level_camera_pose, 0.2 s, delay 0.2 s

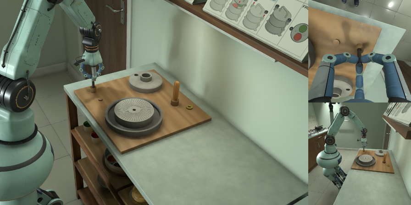R -238 863 1400, -1 100 0, -29 0 96, 7, tips 0 -12 131, 10 5 132, -10 5 131. Base. Camera 1803, 3 57 82, 100 -6 0
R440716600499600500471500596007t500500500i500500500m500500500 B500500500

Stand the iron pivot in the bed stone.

R448707592499600500497500600000t500504497i492496494m508497495
